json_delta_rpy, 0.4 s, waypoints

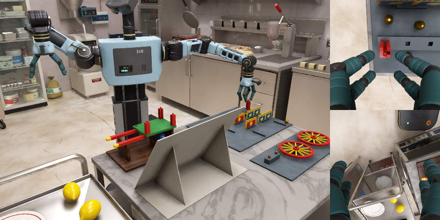R 262 -394 365, 0 0 -100, 0 100 0, 112, tips 19 -66 131, 19 66 131, -19 66 131, -19 -66 131. L 144 663 86, 0 0 -100, 38 -93 0, 30, tips 18 23 131, 19 -23 131, -19 -23 131, -19 23 131. Base. Camera 1523 -227 645, -90 25 -37, 28 96 -2

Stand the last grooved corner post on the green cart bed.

{"right": {"position": {"x": 0.2, "y": 0.5, "z": 0.1}, "rotation": {"roll": 0.1, "pitch": 0.1, "yaw": 0.0}}, "left": {"position": {"x": 0.8, "y": 0.1, "z": -42.0}, "grip": 0.27, "thumb": {"thumb_x": 0.0, "thumb_y": 0.5, "thumb_z": 0.0}, "index": {"index_x": 0.0, "index_y": -0.9, "index_z": 0.0}, "middle": {"middle_x": 0.0, "middle_y": 0.7, "middle_z": 0.1}, "ring": {"ring_x": 0.0, "ring_y": -0.5, "ring_z": 0.0}}, "base": {"forward": 0.0, "left": 0.1, "turn_left": 0.0}}
